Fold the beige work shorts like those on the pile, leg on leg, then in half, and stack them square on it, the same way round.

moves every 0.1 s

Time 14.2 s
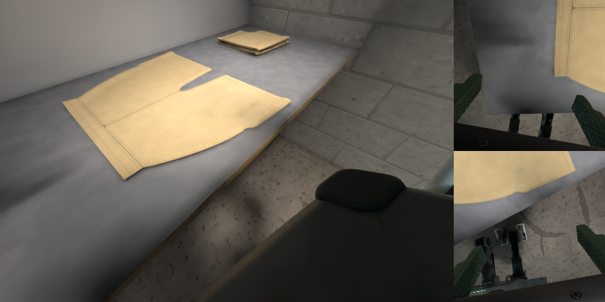C550 R524495325500600500584500554110e586471291 L418506287500600500583500555110e406487220 E467550

hold
E510506
E535520
E568538
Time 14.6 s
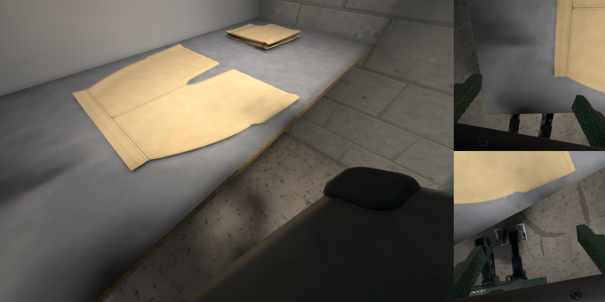C552 R531494323500600500588500548110e591470285 L423505293500600500587500549110e405486228 E471552

E596554
E607560
E597554
E567538
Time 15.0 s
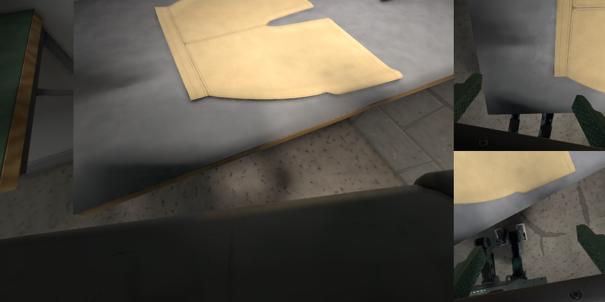C566 R568490306500600501600500507110e606465246 L457500323500600500600500508110e414481271 E495566

hold
hold
hold
hold
hold
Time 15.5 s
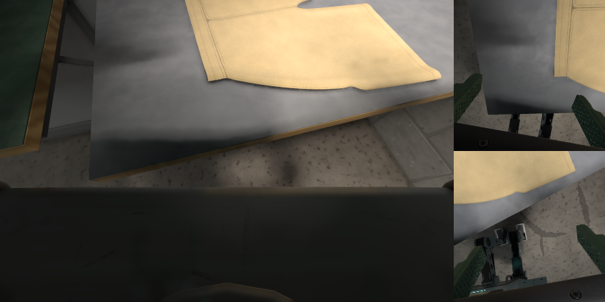C569 R574489301500600501600500499110e607464238 L465499327500600500600500500110e418481279 E500569

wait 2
L500501500
R500501500
Re502495499 Le497496499
Re504492498 Le496493499
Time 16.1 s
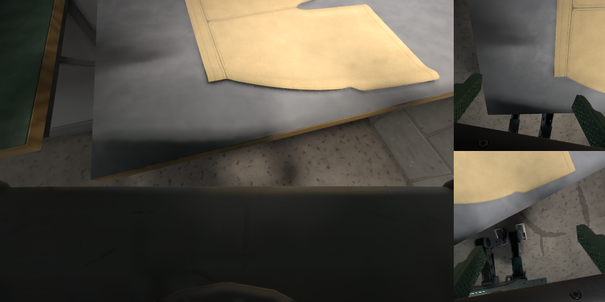C569 R574490301500600501600500499110e607465238 L465501328500600500600500500110e417482279 E500569

Re504490498 Le495492499
Re504490498 Le495493500
R500501501e505488498 L500501501e494491500
Re506487498 Le494490500
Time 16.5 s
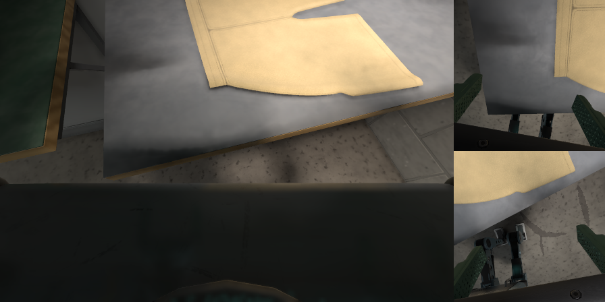C569 R574498304500600501600500499110e609468240 L465508330500600500600500500110e415485281 E500569

R500501500e506486498 L500501500e494489499
Re505485498 Le494489499
Re505485498 L500501500e494488499
Re505485499 Le494488499
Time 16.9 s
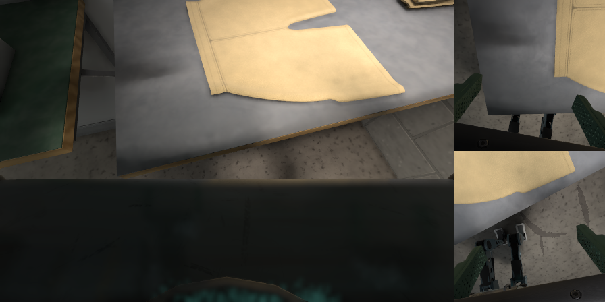C569 R574507306500600500600500499110e611470242 L465517333500600500600500500110e412489283 E500569

Re505485499 Le495489500
Re504485499 Le495489500
Re504485499 Le495489500
Re504485499 L500500500e496488499
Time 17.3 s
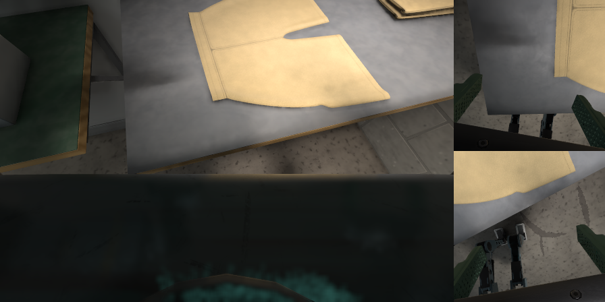C569 R574516309500600501600500499110e613473244 L465526335500600500600500500110e410493286 E500569

Re504485500 Le496488499
R500500500e503485500 Le496488499
R500499500e503487500 Le497489499
Re502490500 L500500500e498492500
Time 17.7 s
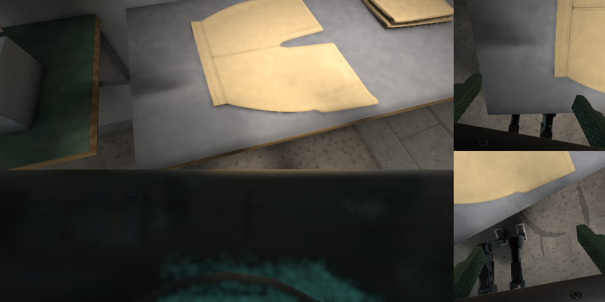C569 R574524311500600501600500499110e615475246 L465534338500600500600500500110e409496287 E500569

Re502491500 Le498493500
L500499499
R500499500e501495499 Le499496499
Re501497499 L500499500
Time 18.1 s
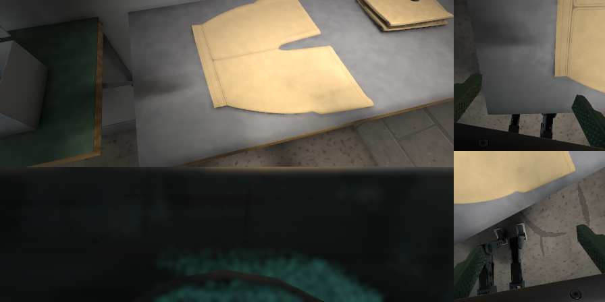C569 R574527312500600501600500499110e615475247 L465538338500600500600500500110e408498288 E500569

hold
hold
hold
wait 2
B500497501
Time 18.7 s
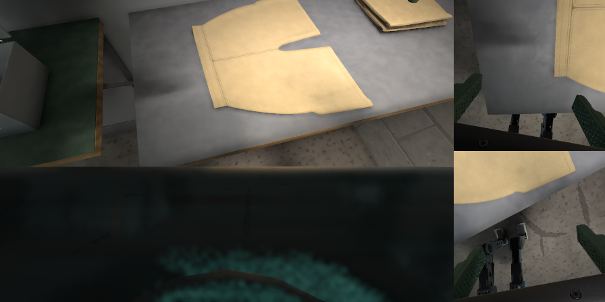C569 R574528312500600501600500499110e615475247 L465538339500600500600500500110e408497288 E500569

B501493503
B502489505
B502486506
R501500500 B502482507
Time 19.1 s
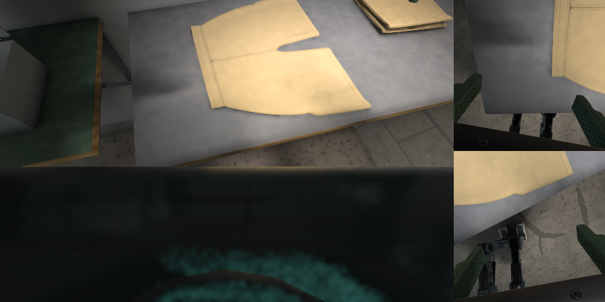C569 R574528312500600501600500499110e615475247 L465538338500600500600500500110e408497288 E500569

B503479509
B503476510
B504473511
L500500500 B504470512
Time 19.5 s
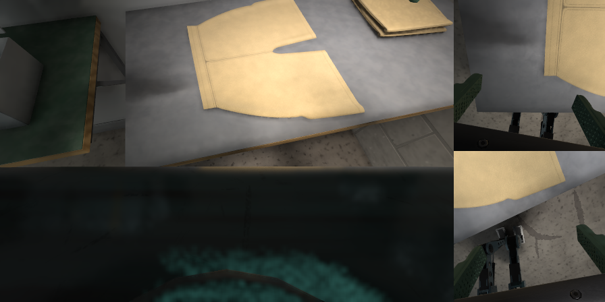C569 R574527312500600501600500499110e615475247 L465538339500600500600500500110e408497288 E500569

B504467514
B505465515
B505464515
B505463515
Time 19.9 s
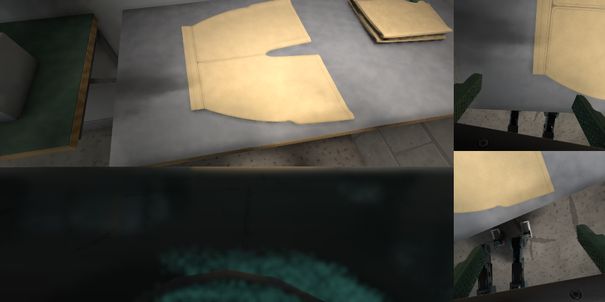C569 R574527312500600501600500499110e615475247 L465538338500600500600500500110e408497288 E500569

B505462516
B506462516
B506462516
B506462516
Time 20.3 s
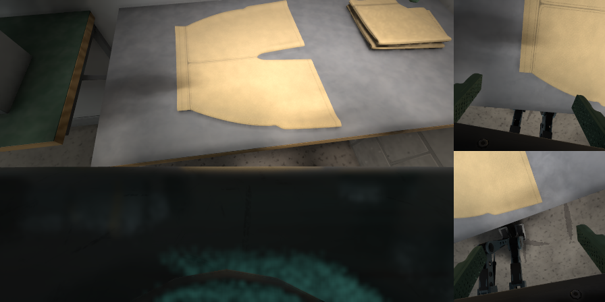C569 R574527312500600501600500499110e615475247 L465538338500600500600500500110e408497288 E500569

B505462516
B505463515
B505465515
B505467514
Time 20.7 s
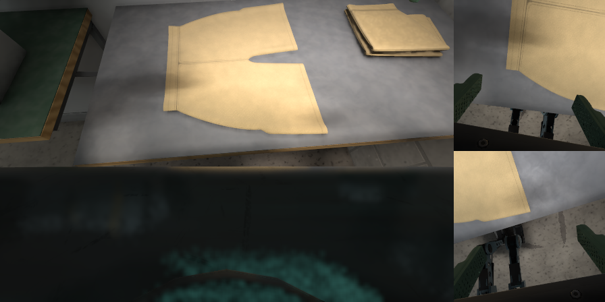C569 R574527312500600501600500499110e615475247 L465538338500600500600500500110e408497288 E500569

B504469513
B504471512
B503474511
B503478509
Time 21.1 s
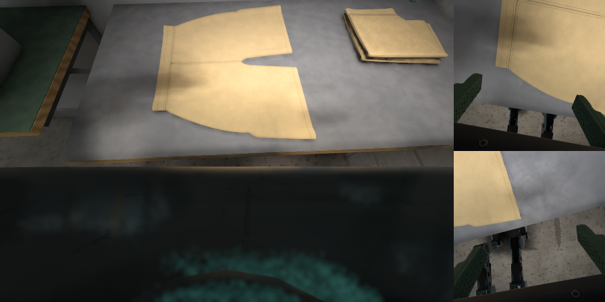C569 R574527312500600501600500499110e615475247 L465538338500600500600500500110e408497288 E500569

B503481508
B502484507
B501487505
B501491503
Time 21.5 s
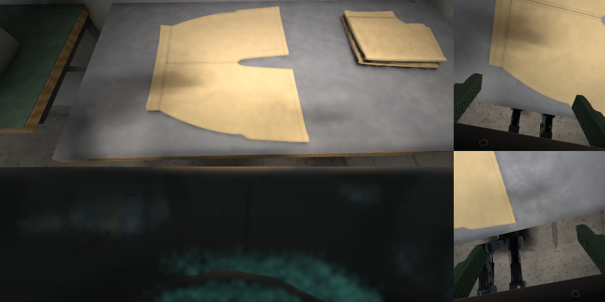C569 R574528312500600500600500499110e615475247 L465538338500600500600500500110e408497288 E500569

B501496502
hold
hold
hold
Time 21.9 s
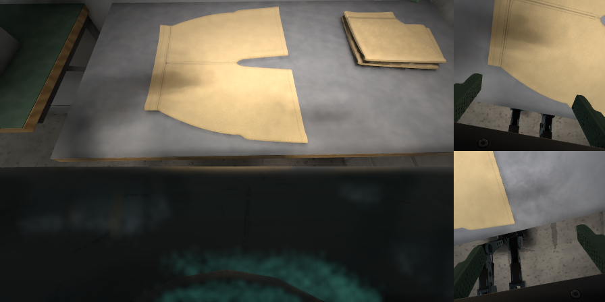C569 R574527312500600501600500499110e615475247 L465538338500600500600500500110e408497288 E500569

hold
hold
hold
hold
E497493
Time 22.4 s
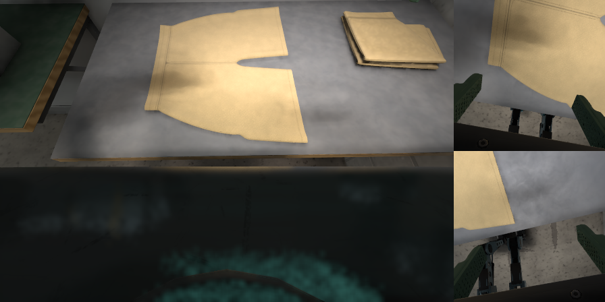C569 R574527312500600501600500499110e615475247 L465538338500600500600500500110e408497288 E500569

E485475
E472452
E465442
E471452
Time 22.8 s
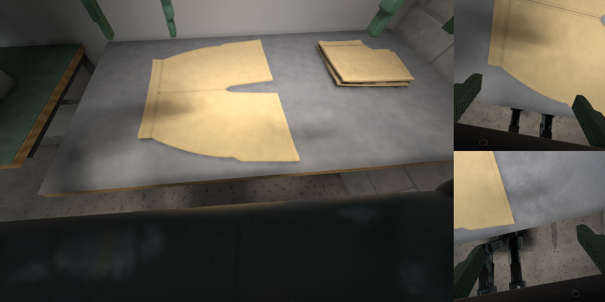C560 R567530315500600501600500508110e613478254 L455541332500600500600500509110e403500277 E495560

hold
hold
hold
hold
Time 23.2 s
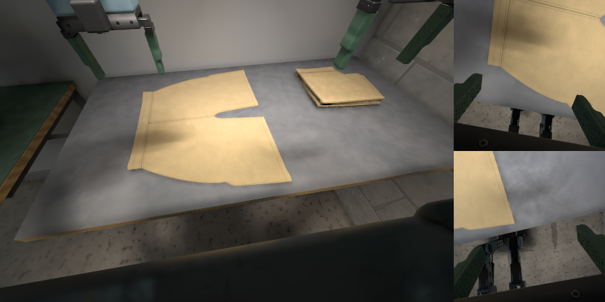C554 R561532317500600501599500514110e612480259 L449543327500600500599500515110e401502269 E491554

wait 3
R501500500
R503500501500501501500
R506499502501503501500
R510498503502504502500
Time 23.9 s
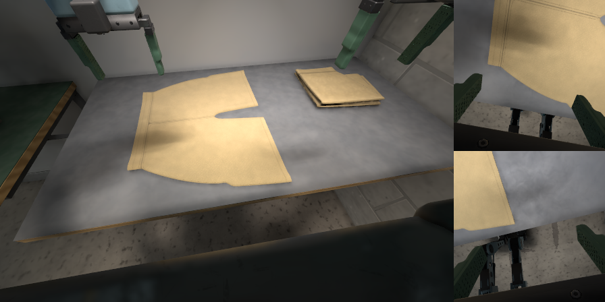C554 R563532318499600501599501512110e613481259 L449543327500600500599500515110e401502269 E491554

R514497503503506503500e510503490
R519497504503507504500e513504487
R522498505504508505500e516507486
R525499506504510506500e518510485
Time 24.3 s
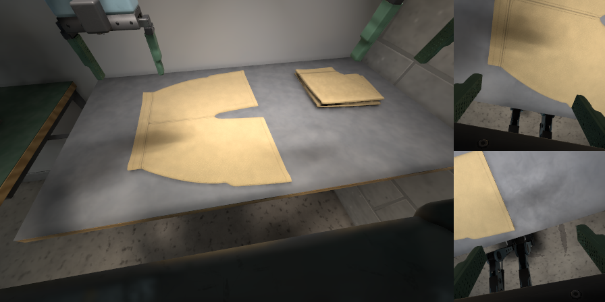C554 R570531319493600506600506503110e618483254 L449543327500600500599500515110e401502269 E491554

R528500506504511507500e520513483
R530501506505512508500e522516482
R531503505505512510500e523519481
R532507505504513511500e523523482
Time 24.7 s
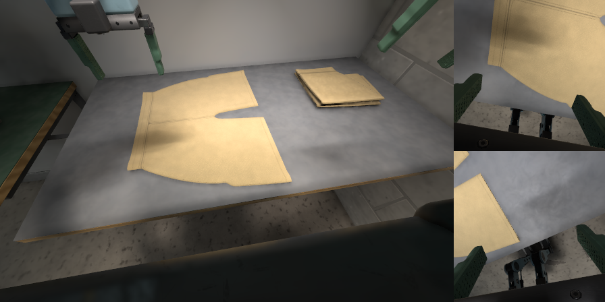C554 R583532322483597515597519486110e628490246 L449543327500600500599500515110e401502269 E491554

R532510506504513511500e523527483
R530513506504513512500e523531484
R526517506504512514500e522535486
R521521507503511515500e520538489
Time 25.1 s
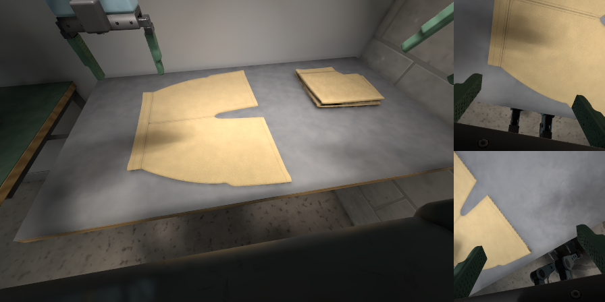C554 R596538324468591525587539470110e638503239 L449543327500600500599500515110e401502269 E491554

R516525510502511515500e517541493
R509527512502510515500e514544498
R500529514501508516500
R492530516501506516500e507546507
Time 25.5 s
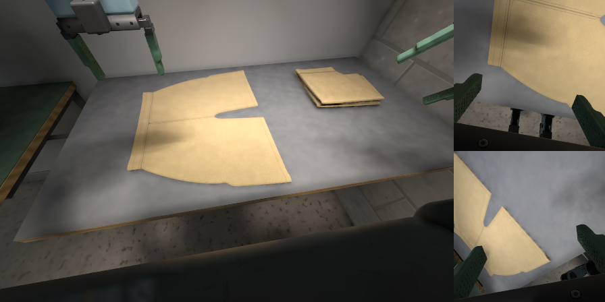C554 R599549329452581533570559460110e644522238 L449543327500600500599500515110e401502269 E491554

R486532518500504514500e503546513
R480531519500502511500e499543518
R477531521500500508500e495539522
R474530522500498506500e491533526
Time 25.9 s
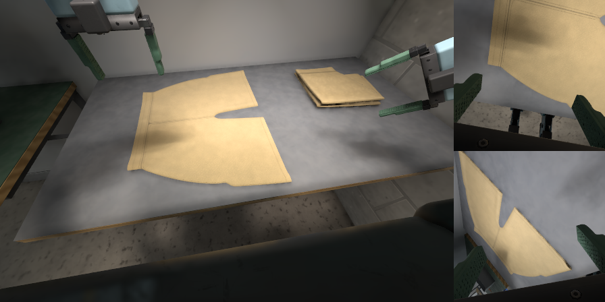C554 R592563337439571535558570458110e644541245 L449543327500600500599500515110e401502269 E491554

R469529523500496503500e487530531
R464527522500494500500e484524533
R459523522500493498500e480521536
R454518521501492497500e478514537
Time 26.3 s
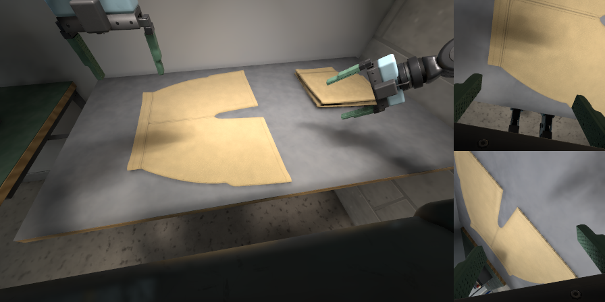C554 R576575347435571529560571463110e637552260 L449543327500600500599500515110e401502269 E491554

R451515519502491496500e476508537
R450511518504491494500e474503537
R450507516504491492500e473499535
R452504515505491491500e472494534
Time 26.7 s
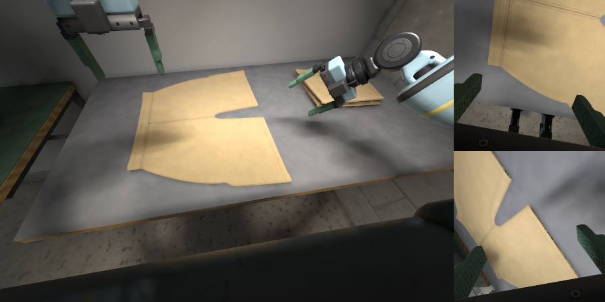C554 R554580355438575523571566475110e625554276 L449543327500600500599500515110e401502269 E491554

R455502514506491489500e471487533
R461501513507491487500e471484530
R467498513508491486500e472482526
R473497513508492485500e473479523
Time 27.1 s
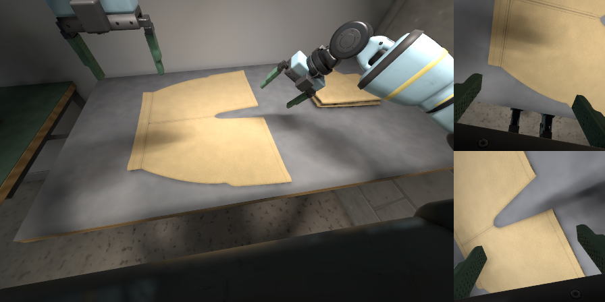C554 R537580361450583523584553492110e613548289 L449543327500600500599500515110e401502269 E491554

R478496513508493485500e474478520
R484494514509494484500e476478516
R488492514509495485500e478478513
R491491513508496485500e480478510
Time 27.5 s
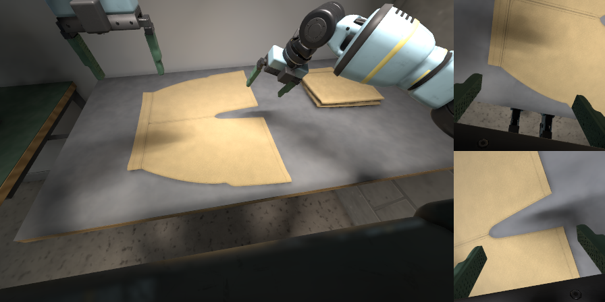C554 R529577367468590531594532506110e602538297 L449543327500600500599500515110e401502269 E491554

R493490512508496486500e482479508
R495488511508497487500e482479507
R497488510507498489500e485483505
R497488510507498491500e487486504
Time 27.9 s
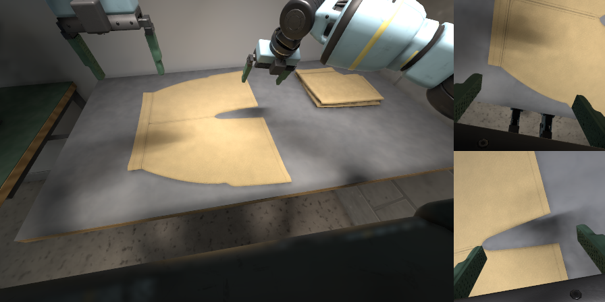C554 R527572372484590540598512513110e594530300 L449543327500600500599500515110e401502269 E491554

R498493507505498492500e488489504
R499490507504499494500e491489503
R500493504503500495500e493491501
R500496503502500497500
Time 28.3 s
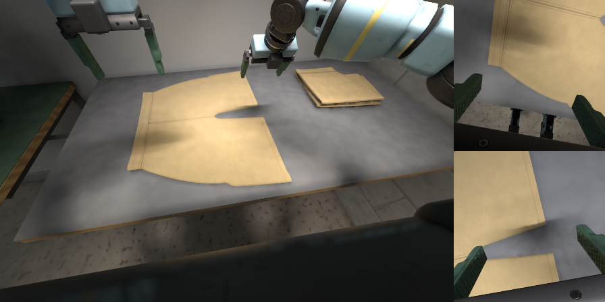C554 R527569375492589545599501515110e590525301 L449543327500600500599500515110e401502269 E491554

hold
hold
hold
B504500500
B515501500
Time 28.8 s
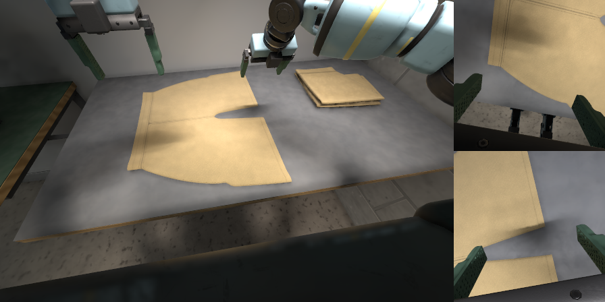C554 R526568375493588546599500515110e590525301 L449543327500600500599500515110e401502270 E491554

B529501500
B543501500
B553501500
R500502502500500500500 B559502501
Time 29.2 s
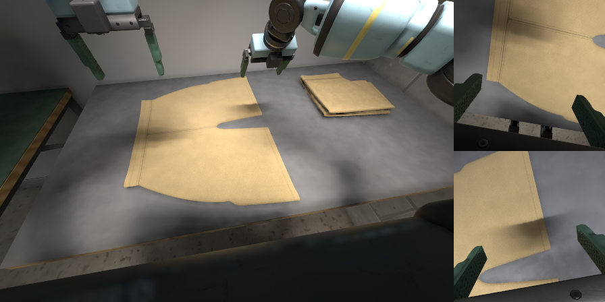C554 R526568375493588546599500515110e590525301 L449543327500600500599500515110e401502269 E491554

B561502501
B558502500
B551502500
B541501500
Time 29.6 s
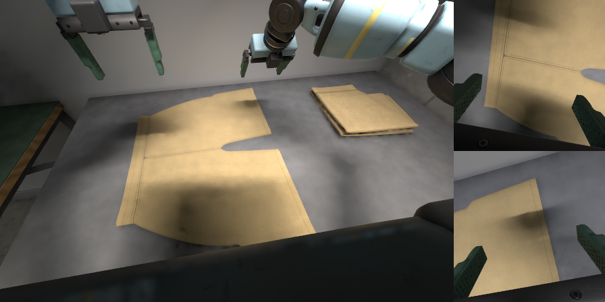C555 R526569375493588546599500515110e590525300 L449543327500600500599500515110e401502268 E491554

B528501500
B514500500
hold
hold
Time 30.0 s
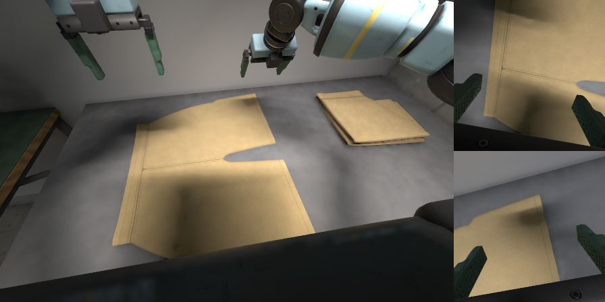C554 R526568375493588546599500515110e590525300 L449543327500600500599500515110e401502269 E491554

hold
hold
hold
hold
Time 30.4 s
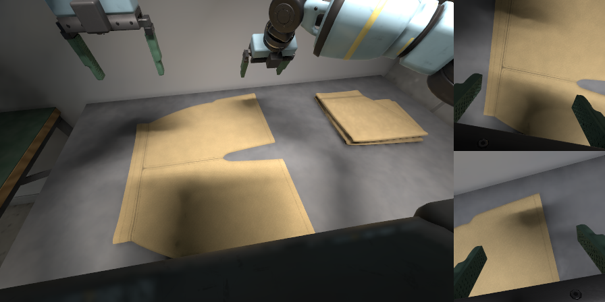C554 R526568375493588546599500515110e590525300 L449543327500600500599500515110e401502269 E491554

hold
R499504503500500500497 L497508503500500500497
R498509507500500500491 L493516507501500500491
R497513509 L491523510
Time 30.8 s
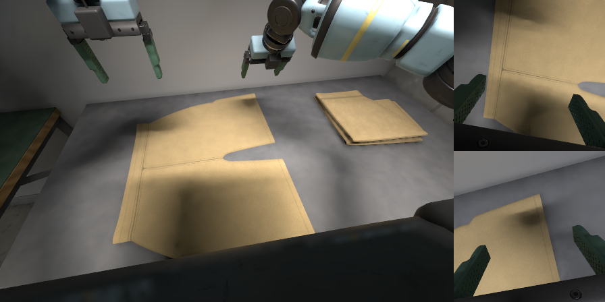C554 R526570377493588546599500515101e589526301 L448546329500600501599500515101e400504270 E491554

R498514510500500500494 L490525512501500500494
R498516511 L489528512501500500500
R497517513500500500493 L487531514502500501493
R496518514 L486534515e496515503
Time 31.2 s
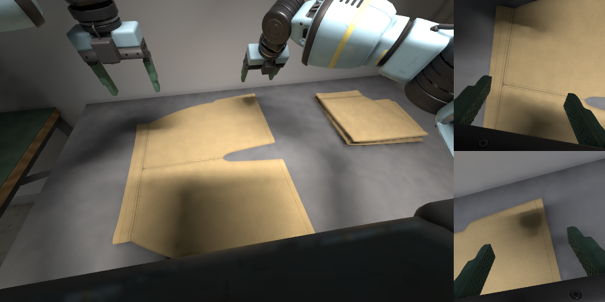C554 R525577381493588546599500515088e585530303 L443558334499600502599500515088e398511271 E491554

R496519515500500500493 L485535515502500500493e496514503
R497520515 L485536516
R496520515501500500494 L485537516502500500494
R496520515 L485537516
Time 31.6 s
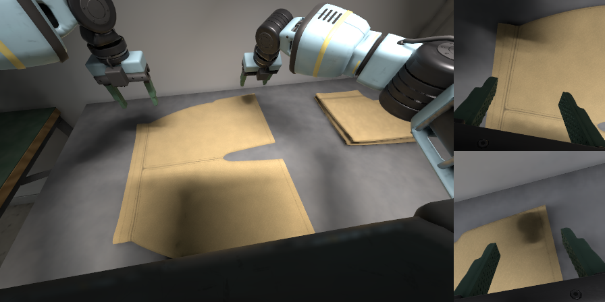C554 R523585388493588546599500515075e579535305 L437574341500600504599500515075e396518273 E491554

R496519515500500500494 L485535516502500501494
R496518514500500500500 L487534515
R496518513501500500494 L487532514502500500494e503515505
R497517512 L488529513502500500500
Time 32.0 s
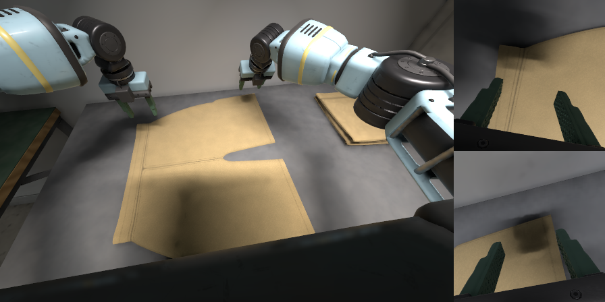C554 R522593394493588546599500515063e571540306 L431588348499600507599500515063e397526275 E491554

R498514511500500500497 L489526511502500500497
R498512509 L491523509
R498510508 L492518508
R499505505 L496510505
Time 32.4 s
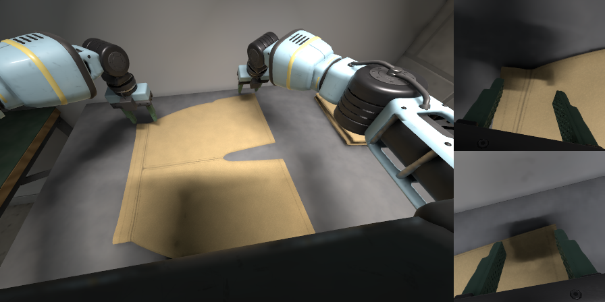C554 R521599398493588546599500515060e563543306 L427598352499600508599500515060e399532277 E491554

R499502501
R500500500
hold
L499501500
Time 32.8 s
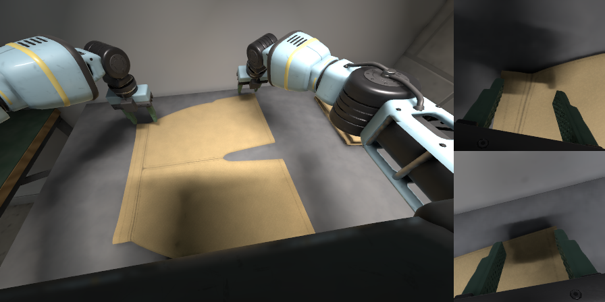C554 R521599399493588546599500515060e562544306 L426599352499600508599500515060e399533277 E491554

R500502500 L499503500
R500504500 L500505500
R500505501 L500505501501500501500
R500504501 L500505501
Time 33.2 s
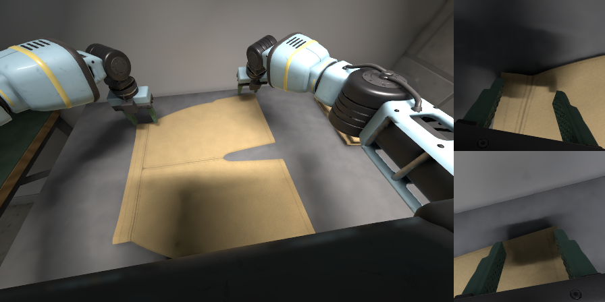C554 R521601399493588546599500515060e561545306 L426601353498600509599500515060e399534277 E491554

R500504501 L500506500
R501505501 L500506500
R500505501 L499506501
R500505501500501500500 L499506501
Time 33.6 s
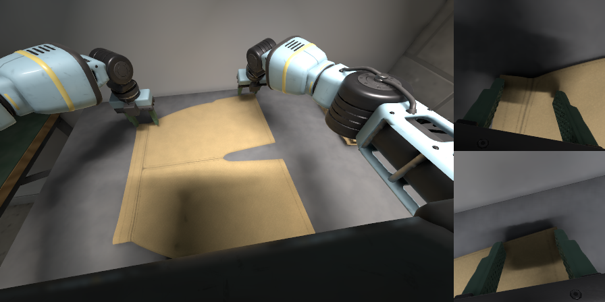C554 R521602399493588546599500515060e560546306 L426603353498600509599500515060e399535277 E491554

R500505500 L500506501
R501505500 L500505501
R501503501 L500503500
R500502501 L500502500
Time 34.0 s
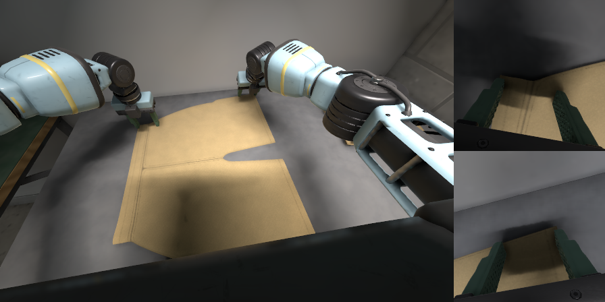C554 R521604399493588546599500515060e560547305 L426605353498600509599500515060e400536277 E491554

R499502500 L500502500
R500502500 L500503500
R500502500
R500502500 L500503500
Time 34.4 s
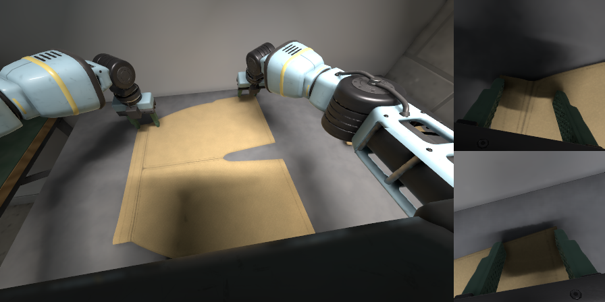C554 R521605399493588546599500515060e559547305 L426606353498600509599500515060e400537278 E491554

R500503500
R500503500 L500504500
R500499500 L500500500
R500499500
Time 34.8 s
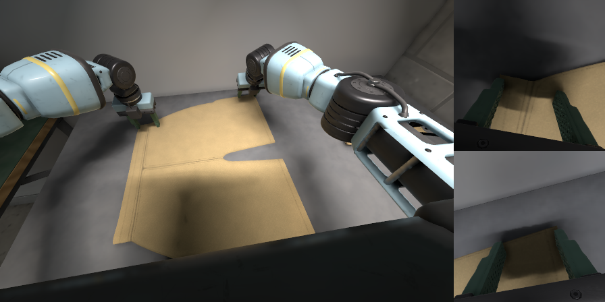C554 R521606399493588547599500515060e559548306 L426606353498600509599501515060e400537278 E491554

L500501500
hold
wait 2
R500501500 L500501500
R500502501 L500502500
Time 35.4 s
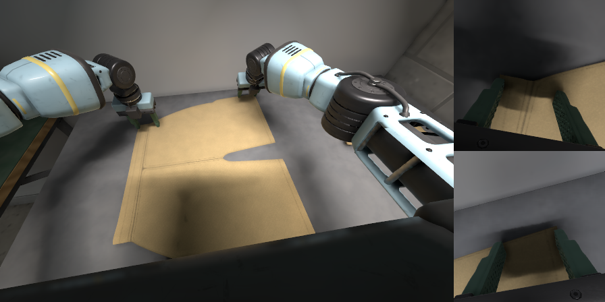C554 R521605399493588546599500515060e559547305 L426606353498600509599501515060e400537278 E491554

R500503502 L500503500
R499503502 L500503500
R500503501
L500504500
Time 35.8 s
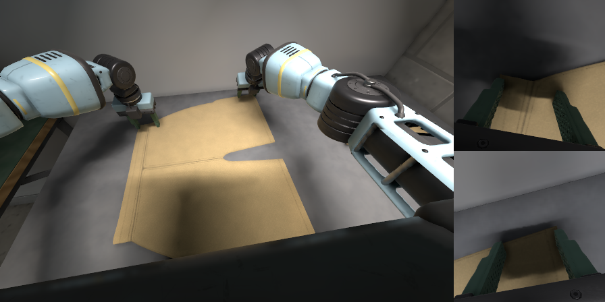C554 R521606400493588547599500515060e558548305 L426606353498600509599500515060e400537278 E491554

R500504501500500500500
hold
hold
hold
